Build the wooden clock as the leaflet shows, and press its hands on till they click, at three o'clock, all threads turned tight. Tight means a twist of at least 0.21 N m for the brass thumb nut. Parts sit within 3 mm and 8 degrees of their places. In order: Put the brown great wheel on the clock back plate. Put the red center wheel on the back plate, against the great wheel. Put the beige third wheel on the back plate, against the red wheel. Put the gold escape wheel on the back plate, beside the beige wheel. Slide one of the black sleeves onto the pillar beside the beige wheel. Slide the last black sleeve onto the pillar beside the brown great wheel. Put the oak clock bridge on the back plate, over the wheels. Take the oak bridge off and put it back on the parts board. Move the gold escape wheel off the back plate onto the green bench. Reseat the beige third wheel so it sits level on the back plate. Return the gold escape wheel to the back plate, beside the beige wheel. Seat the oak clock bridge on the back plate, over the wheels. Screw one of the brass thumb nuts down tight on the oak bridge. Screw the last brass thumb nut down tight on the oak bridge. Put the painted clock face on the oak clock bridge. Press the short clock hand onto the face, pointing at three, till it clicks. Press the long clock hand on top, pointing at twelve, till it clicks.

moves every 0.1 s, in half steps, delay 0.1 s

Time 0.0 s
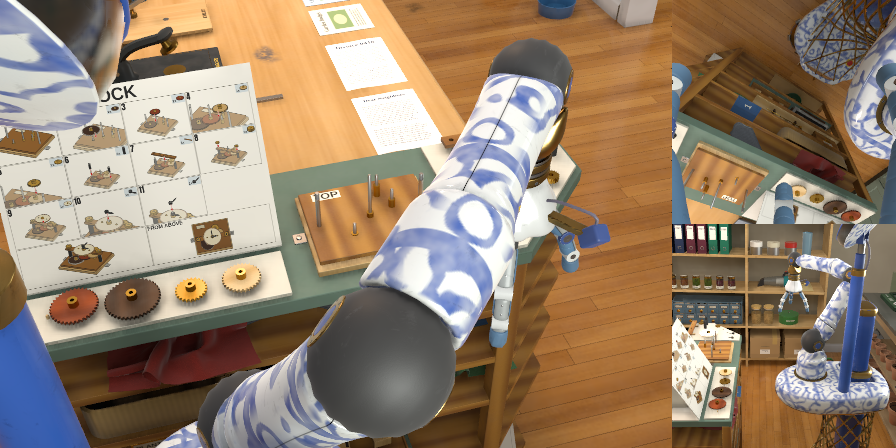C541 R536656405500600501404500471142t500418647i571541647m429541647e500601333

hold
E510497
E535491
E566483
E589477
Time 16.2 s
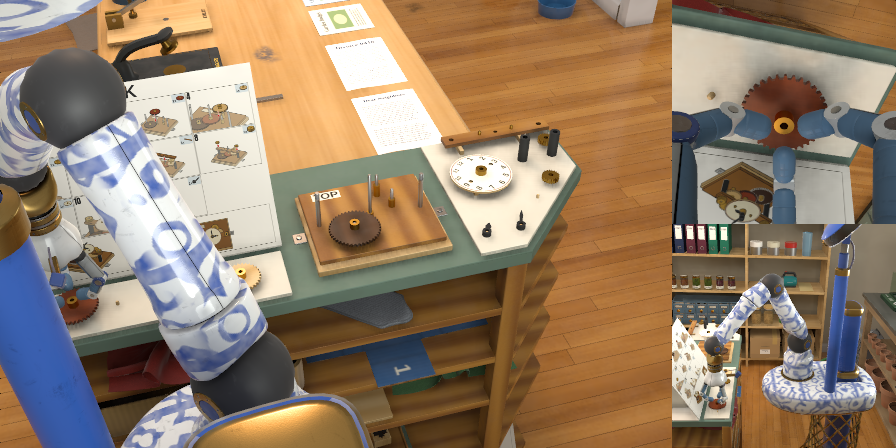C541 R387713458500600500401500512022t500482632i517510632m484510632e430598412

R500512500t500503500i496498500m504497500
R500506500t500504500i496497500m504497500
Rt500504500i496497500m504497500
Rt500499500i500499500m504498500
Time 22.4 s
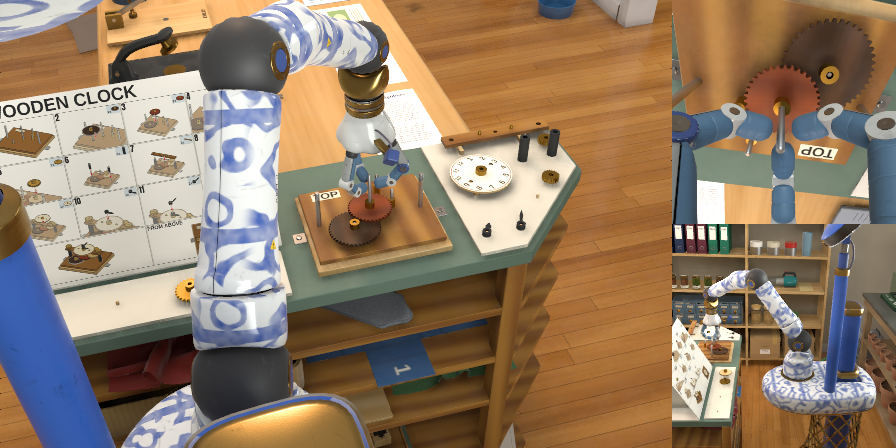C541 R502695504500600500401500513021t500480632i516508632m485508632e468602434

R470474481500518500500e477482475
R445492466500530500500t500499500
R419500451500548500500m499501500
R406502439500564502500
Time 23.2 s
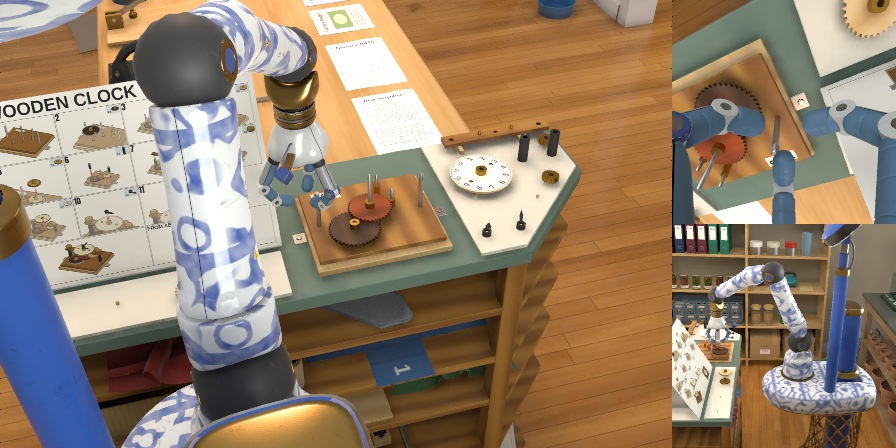C541 R474692486501600501430500571032t500476633i521512633m479512633e457591415

R412546444500564502500
R423548451500552502500
R448542464498532502500
R470532481498514502500
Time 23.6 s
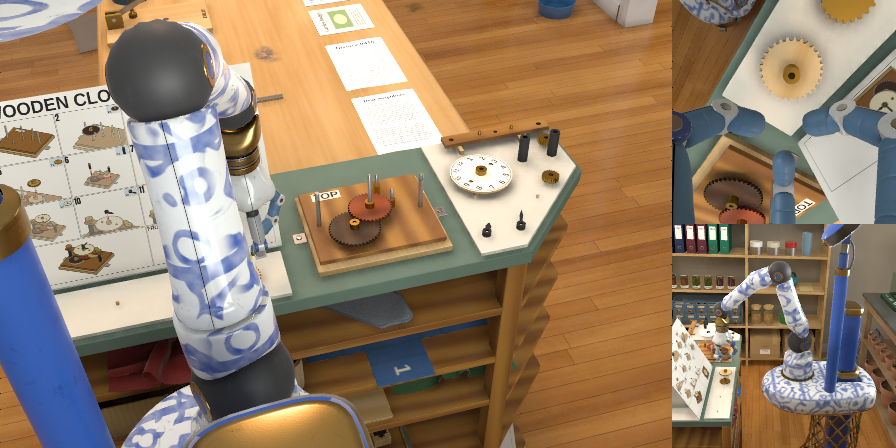C541 R455702474501600501471499596032t500476633i521512633m479512633e453590408

R487518492
hold
hold
hold
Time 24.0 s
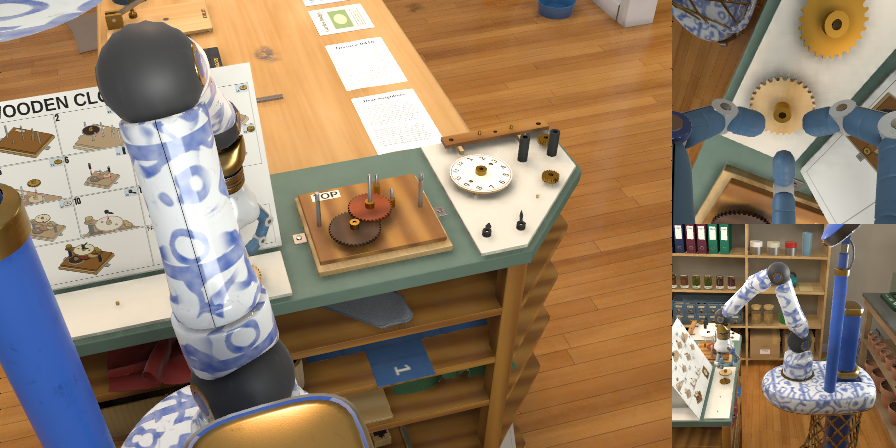C541 R450707471500600500477500597032t500476633i521512633m479512633e451590409

R500512500t500503500i497498500m502499500
R502526498t500505500i495497500m504498500
R502530498t500505500m504498500
R500526500t500504500i495497500m504498500
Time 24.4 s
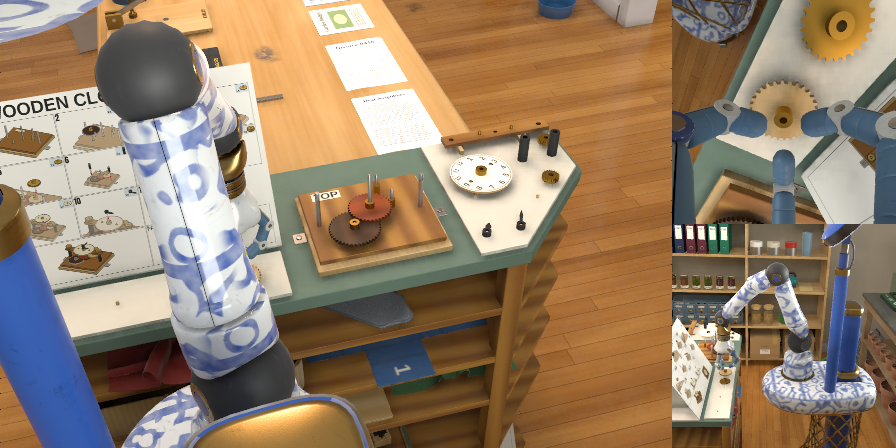C541 R451710471500600500477500597028t500479633i519511633m480511633e450591411

R500520500t500503500i495497500m504498500
R500512500t500503500i495497500m504497500
R500506500t500504500i495497500m504497500
Rt500504500i495497499m504497500
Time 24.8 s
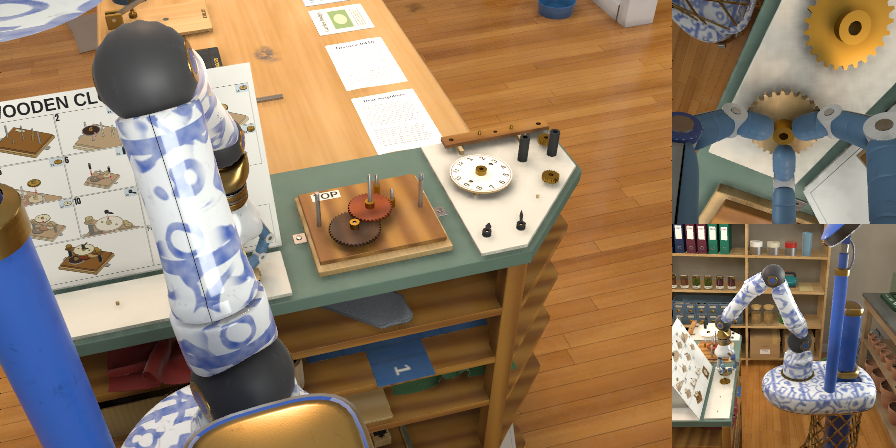C541 R451714471500600500477500597016t500483633i512507633m486508633e448593415

Rt500502500i499500499m505498500
Rt500500499i498499498m502499498
Rt500502497i495497496m504498496
Rt500504497i492495495m505497495
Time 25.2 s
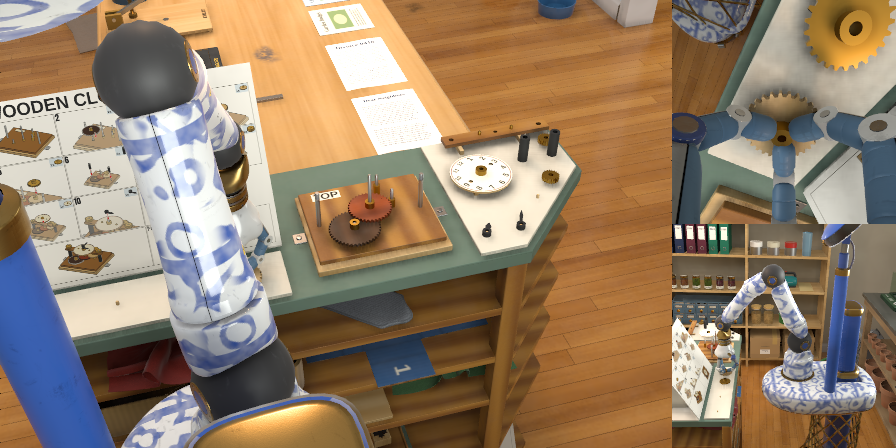C541 R451715471500600500477500597012t500485633i511506633m488507633e448593415

Rt500503498i495497497m504498497
R500496500
R500486500
R502474500
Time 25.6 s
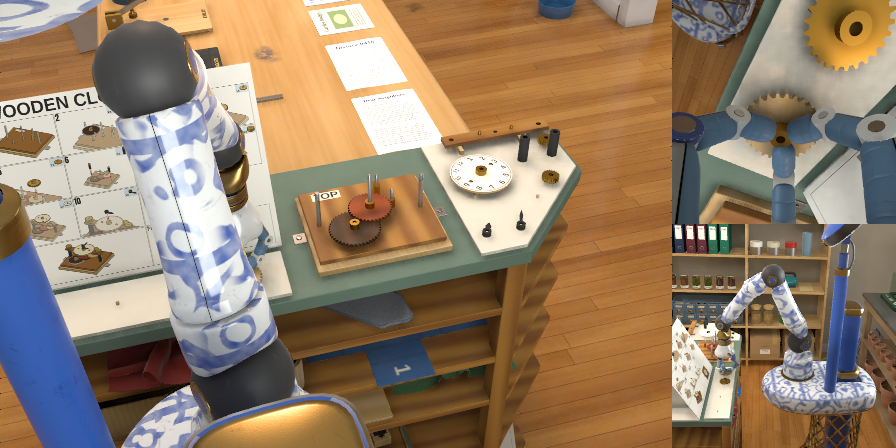C541 R451714471500600500477500597011t500485632i510506632m488507632e449592414

R508454505
R519436512
R542432525
R562434539t500504498i495496497m505497497
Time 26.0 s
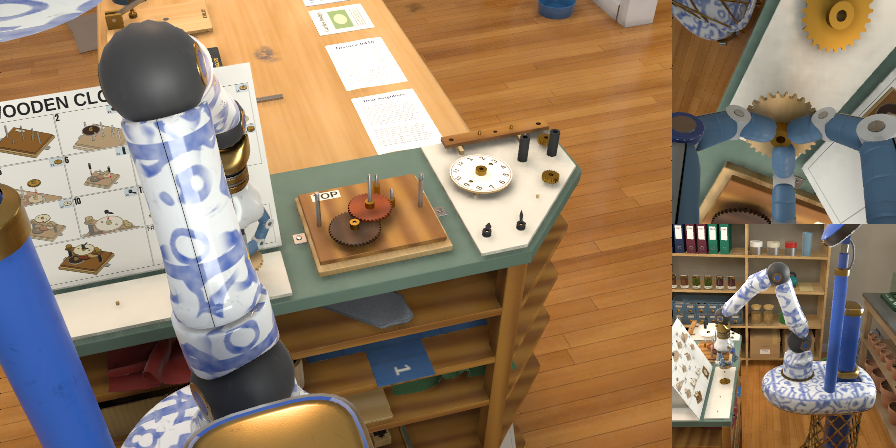C541 R452705472500600500477500597011t500485632i510506632m488507632e452590409

R573438548t500505497i495496496m505496496e507502511
R581446553
R584458556i494496495
R588470556i494496496m506496496
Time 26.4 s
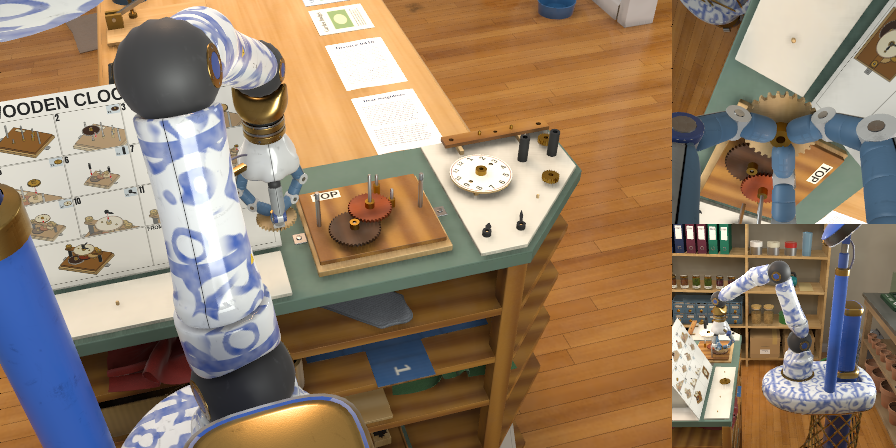C541 R470690483499600500477500597011t500485632i510506632m488506632e455591413

R592484561
R597494565
R603498568
R603500566
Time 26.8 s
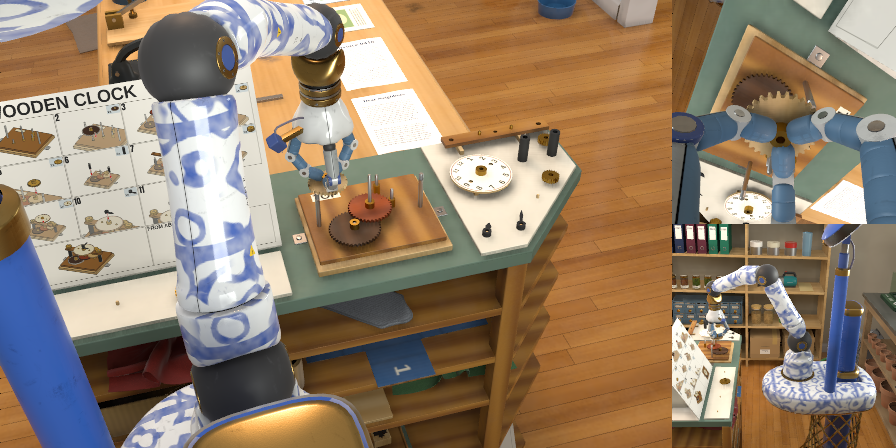C541 R491687497499600499476501597011t500485632i510506632m488506632e460599430

R592504559
R575512549
R549534532
R524556517
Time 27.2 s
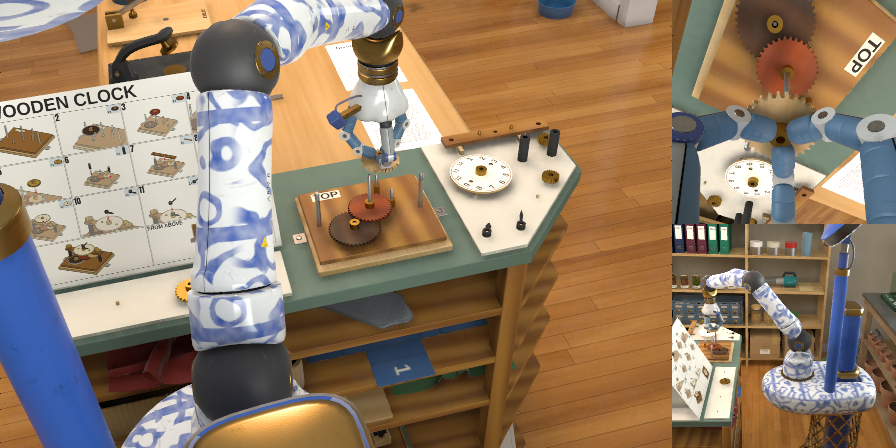C541 R510689509499600499476501597011t500485632i510506632m488506632e468608443

R505556507
R500546500e492514513
R500524498e491508507
R500508500t500503498i497496498m503498498e498502502
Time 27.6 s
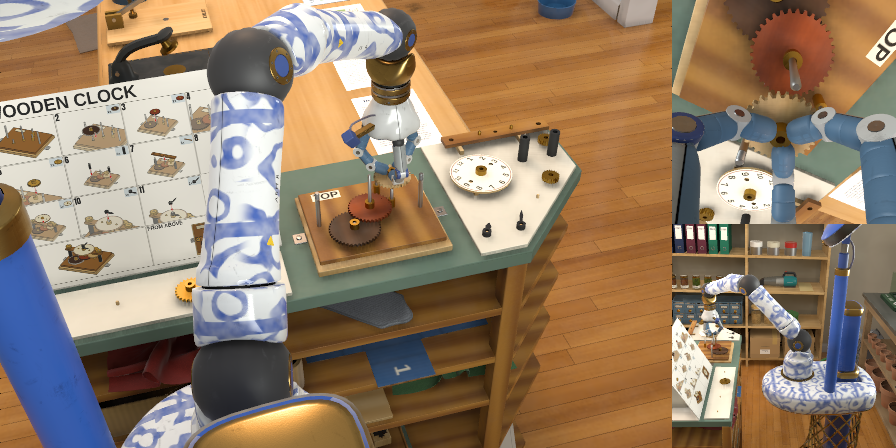C541 R512700510500600500476500597011t500485632i510506632m488506632e468612446

hold
hold
R498504502
R498510502
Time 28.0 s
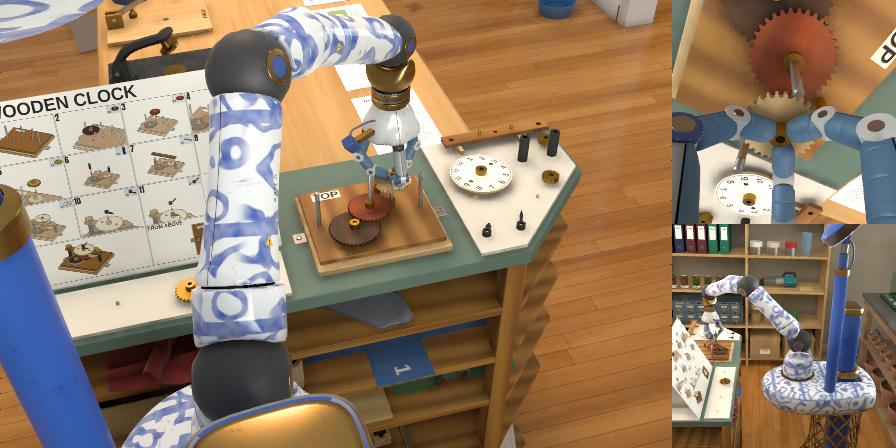C541 R512700510500600500476500597011t500485632i510505633m488506632e468612446

R498514502
R500514500
R500518500
R500522500
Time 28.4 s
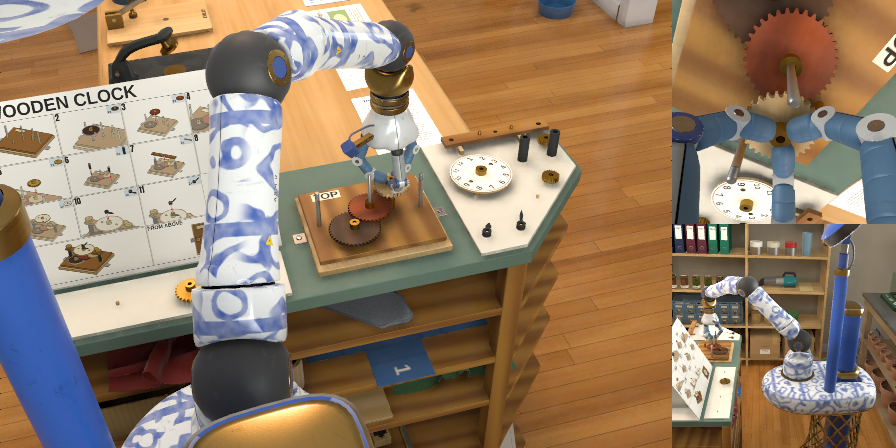C541 R511704510500600500477500597011t500485632i510505633m488506632e468613447

R500520500
R500514500
R500508500
hold
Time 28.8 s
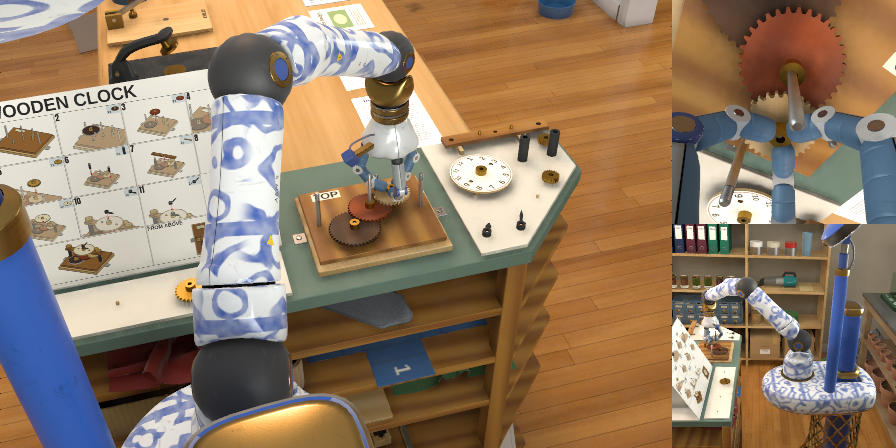C541 R511708510500600500477500597011t500485632i510505633m488506632e468614448

hold
R500498500t500503499i497497498
R500496500t500501499i499499499m501499499
R500482500t500499500i501500500m499500500
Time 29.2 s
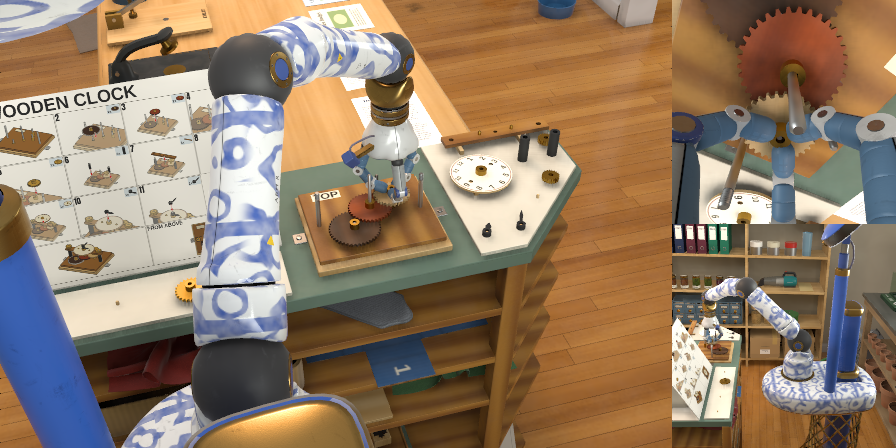C541 R511707510500600500477500597011t500485632i510505633m488506632e468614448

R498464498t500499500i501501500m499501500
R492446495500496500500t500498500i502501500m498501500
R483434490500494500500t500498500i502501500m498501500
R466442480500492500500t500494500i506504500m495503500
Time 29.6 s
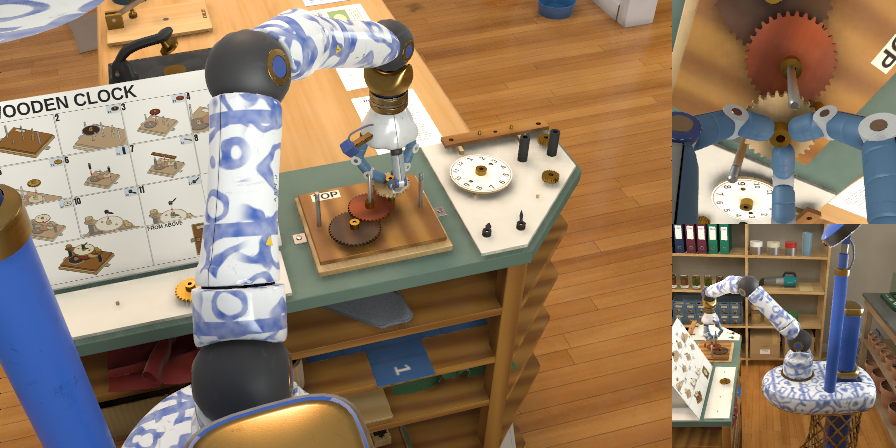C541 R510698510500600500475500597015t500483632i512506633m486507632e467609443

R449458470500490500500t500493500i509505499m494504500
R428476460498486500500t500495500m494504500
R411490450498484500500i505503500
R398496444498482500500
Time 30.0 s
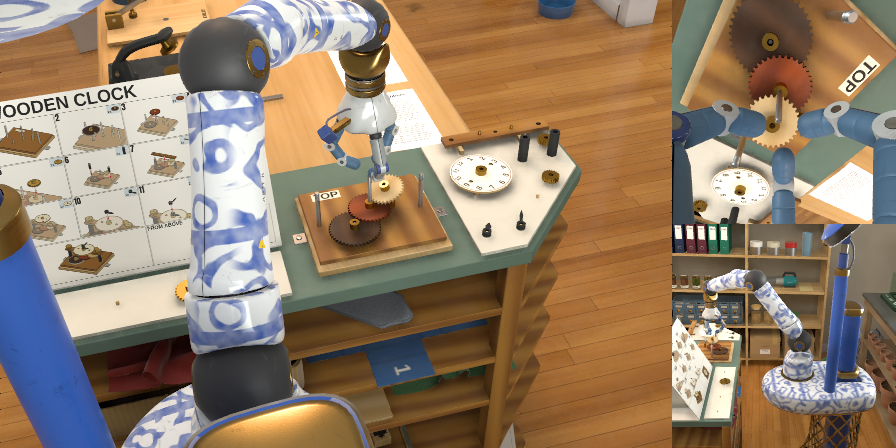C541 R497690502500600500466500594030t500476632i520511632m480511632e460600431

R392500440498480502500e466462430
R390506439498478502500i500501500
R388512439498476500500
R390520439500478500500
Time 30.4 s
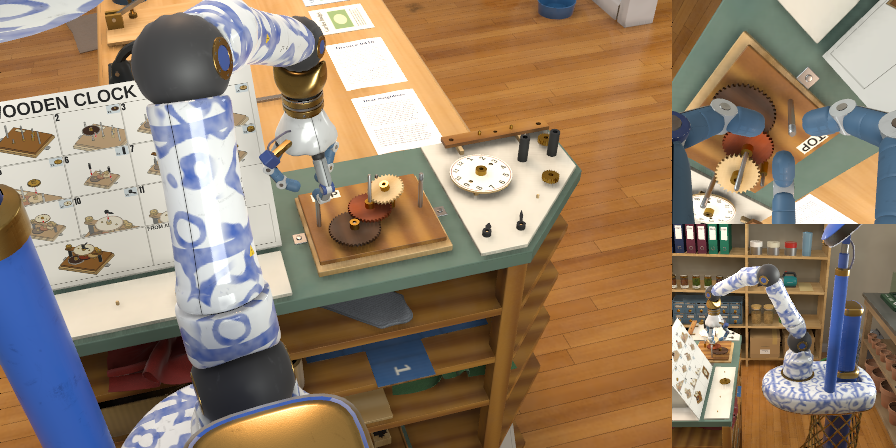C541 R473691489500600500452500588032t500476632i521512633m479512632e455592416

R392526440500478502500
R394532440498480502500
R396536442498480502500
R399538446500484502500
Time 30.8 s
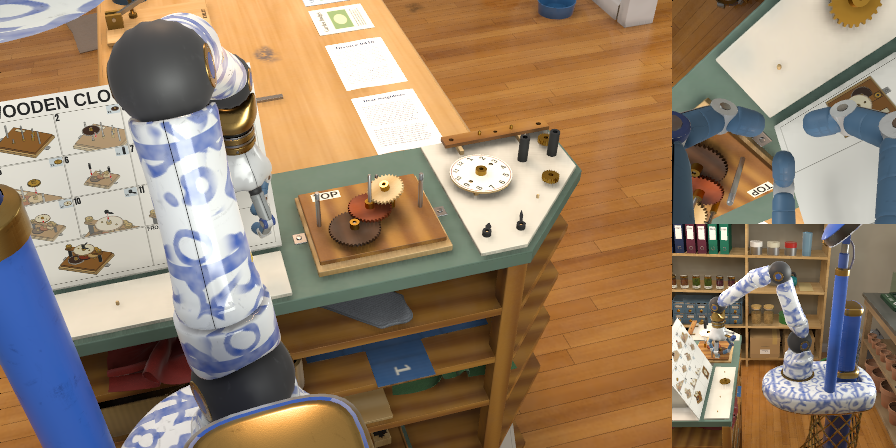C541 R449697476501600501439500579032t500476632i521512632m479512632e453589407

R411540450500488500500
R438536465498492502500
R464528480498496502500
R485516492
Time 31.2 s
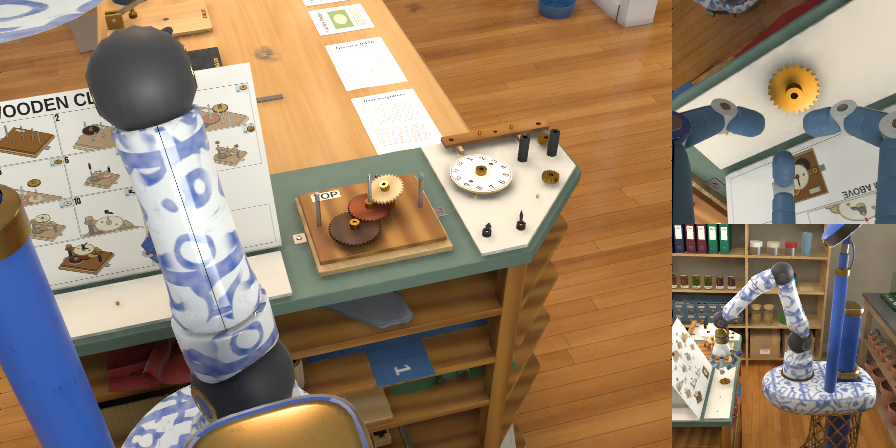C541 R433706466501600500432500574032t500476632i521512632m479512632e448590407

hold
hold
hold
R500512496t500503500i498499500m502499500
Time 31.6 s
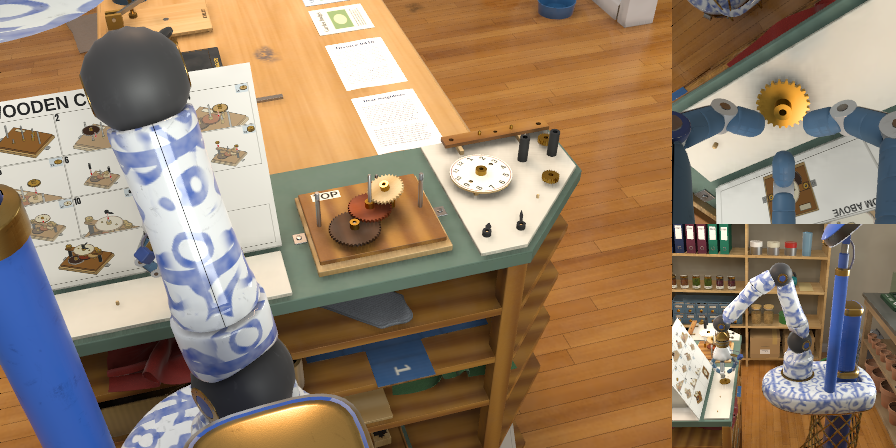C541 R431707466500600500432500573032t500476632i521512632m479512632e448590407

R501526494t500505500i496497500m504498500
R500530496
R500528500t500504500i496497500m504498500
R500520500t500503500i496498500m504498500
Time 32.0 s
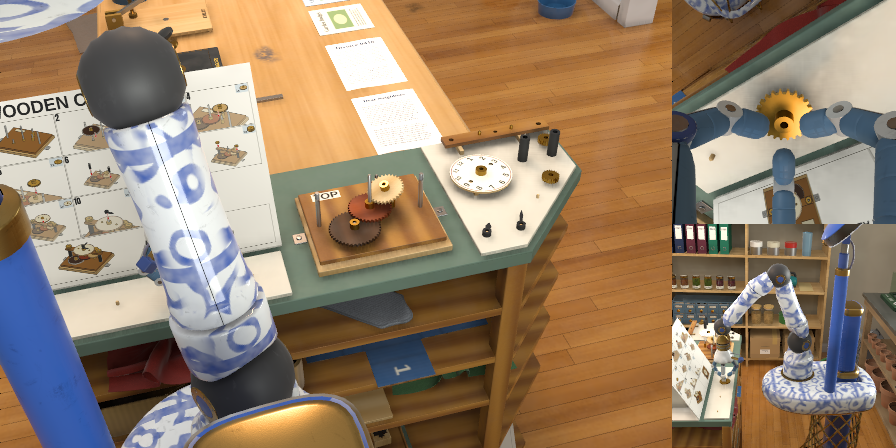C541 R431711465500600500432500573025t500480632i518510633m482510632e446591409

R500512500t500503500i496498500
Rt500503500i496498500m504498500
Rt500504500i496498500m504498500
R500500500t500504500i496498500m504498500
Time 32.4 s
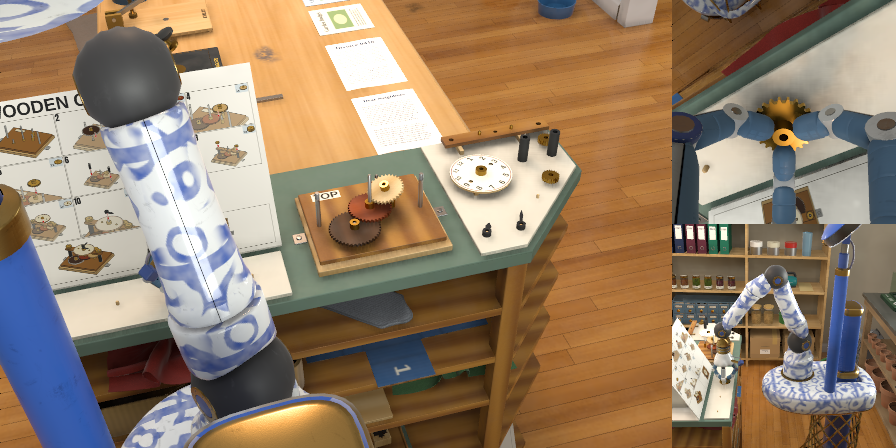C541 R431715465500600500432500573016t500484632i513507633m486508632e445592411

Rt500499500i499500500m504498500
Rt500500499i498499498m501499499
Rt500502498i496497496m504498497
Rt500505497i493496495m505497496
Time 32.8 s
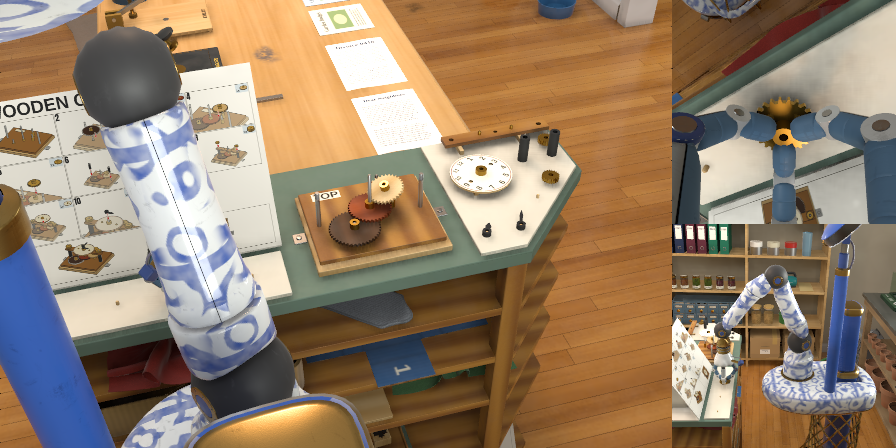C541 R431715465500600500432500573013t500484633i512507633m488507633e445592411

R500498500t500504498i495497497m504498497
R502488500
R502474500
R508456505
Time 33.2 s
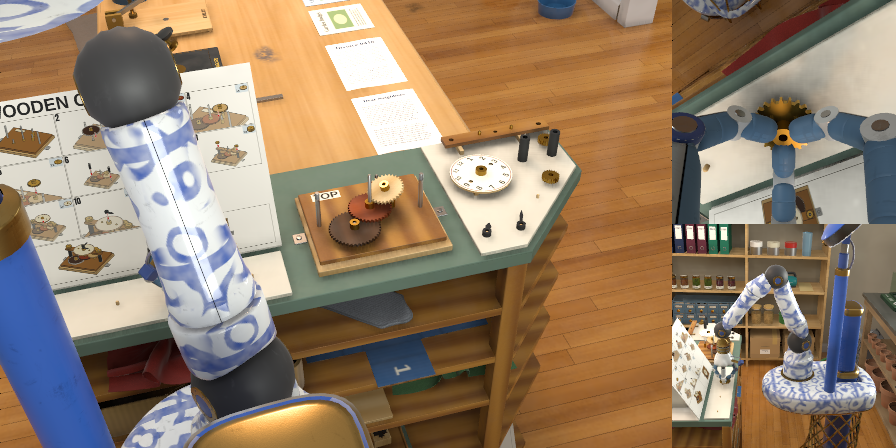C541 R432713465500600500432500573011t500485632i511507632m488506632e446591409

R519442512m504498497
R541444529t500504498i495496497m505498497
R563452545i494496496m506497496
R580454559
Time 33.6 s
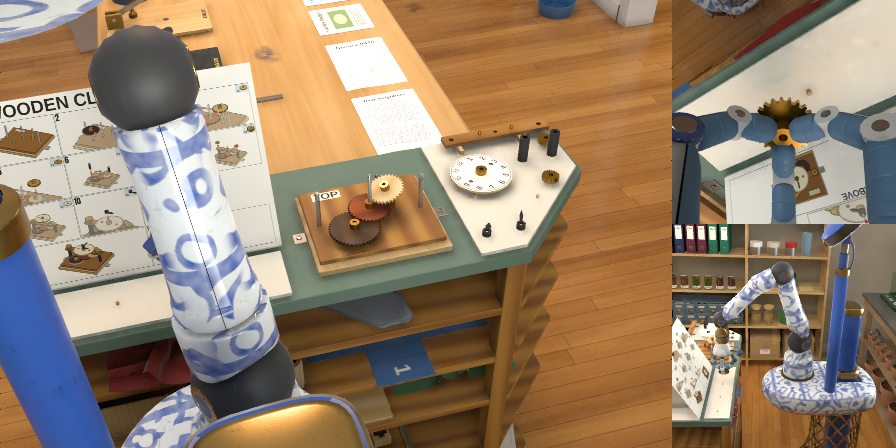C541 R438702469500600500432500573011t500486632i512506632m489506632e452589406

R589454564
R593456565
R593458567e502512538
R595466567e498518550
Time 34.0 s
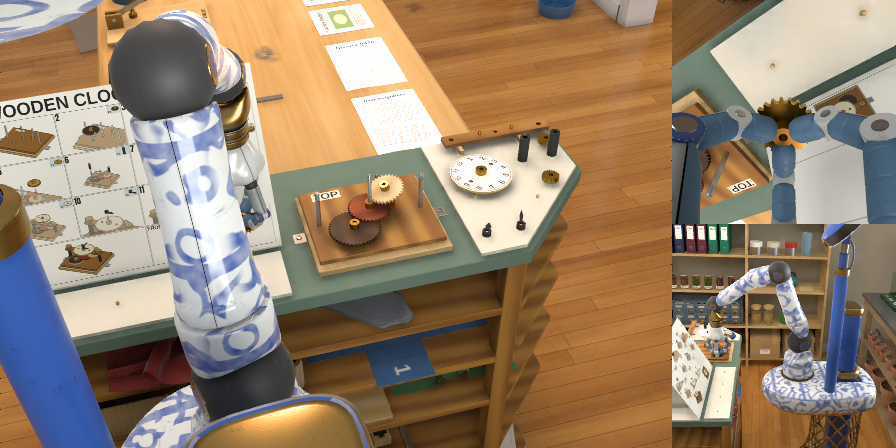C541 R458692483500600500432500573011t500486632i512506632m489506632e454591413

R597476569
R599486569
R599492569
R599496569
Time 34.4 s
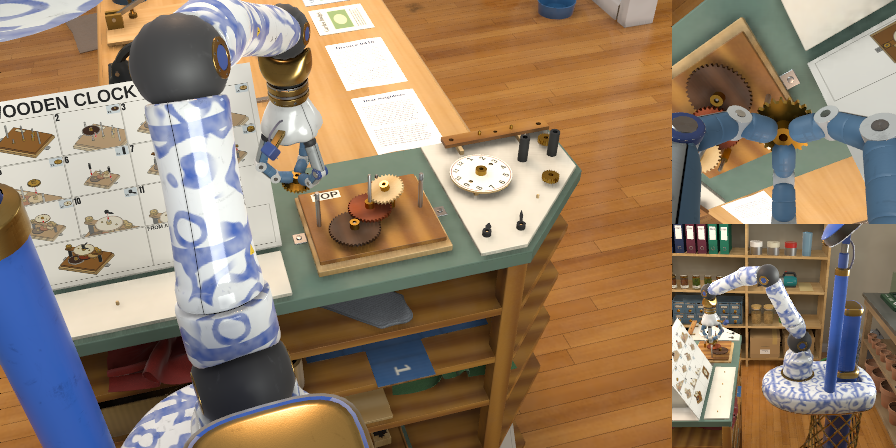C541 R479687499500600500432500573011t500486632i512506632m489506632e457598428

R597500569
R589502564
R578508557
R552528538
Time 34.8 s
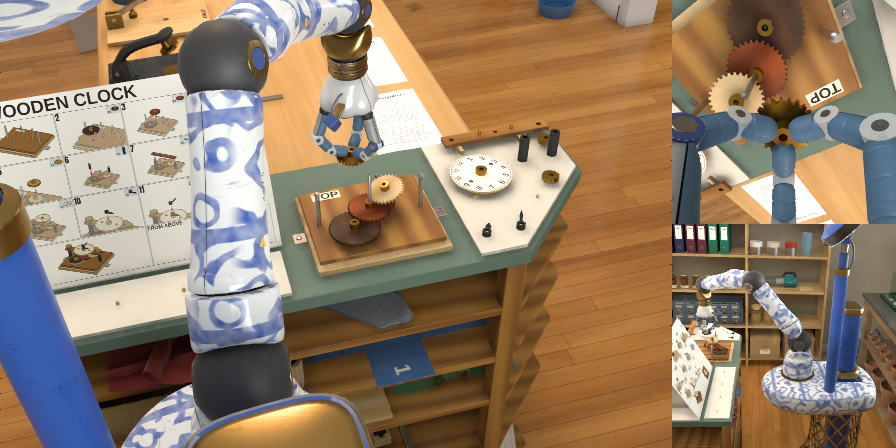C541 R500687513500600499432500573011t500486632i512506632m489506632e466609443

R530548521
R511550509
R502542504
R498524500
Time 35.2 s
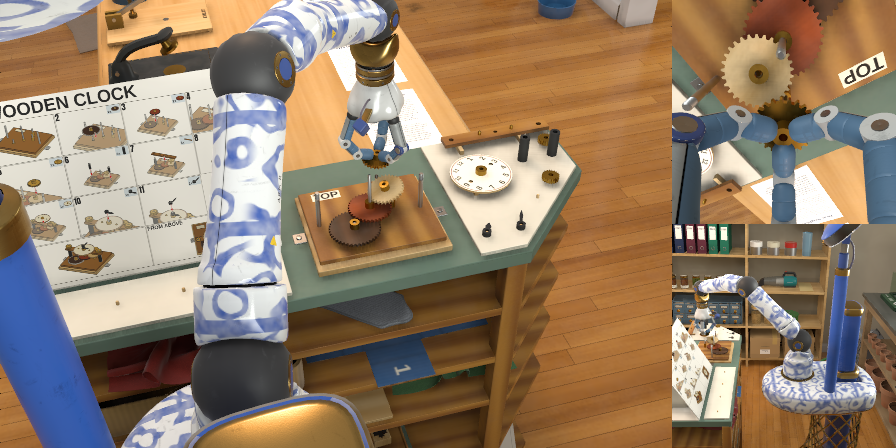C541 R506697518500600500432500573011t500486632i512506632m489506632e469614448

hold
hold
hold
R500506498
